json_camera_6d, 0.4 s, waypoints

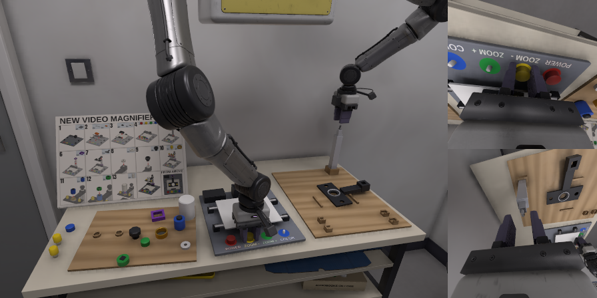R 472 -122 1096, -1 91 41, 17 40 -90, 30. L 75 252 803, -1 91 41, -97 8 -21, 25. Base. Camera 584, 1 -91 -41
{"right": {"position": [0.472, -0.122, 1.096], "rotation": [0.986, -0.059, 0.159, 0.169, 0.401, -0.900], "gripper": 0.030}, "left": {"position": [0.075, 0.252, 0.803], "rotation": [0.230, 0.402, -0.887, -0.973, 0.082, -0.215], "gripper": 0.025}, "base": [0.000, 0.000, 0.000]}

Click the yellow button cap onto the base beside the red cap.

{"right": {"position": [0.472, -0.122, 1.096], "rotation": [0.986, -0.060, 0.159, 0.169, 0.401, -0.900], "gripper": 0.030}, "left": {"position": [0.075, 0.253, 0.803], "rotation": [0.230, 0.401, -0.887, -0.973, 0.080, -0.216], "gripper": 0.036}, "base": [0.000, 0.000, 0.000]}
